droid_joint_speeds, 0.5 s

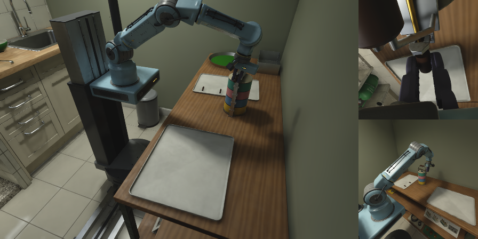R joints 19 52 33 65 -52 94 -97, 669 -27 234, -17 2 -99, 97 -15 -17, 14. Torso joints 588. Camera 725 -915 659, -27 74 -61, 94 34 0

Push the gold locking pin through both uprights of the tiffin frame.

[0.19, -0.29, 0.12, 0.71, 0.01, -1.22, 0.83, 1.00, 0.002]
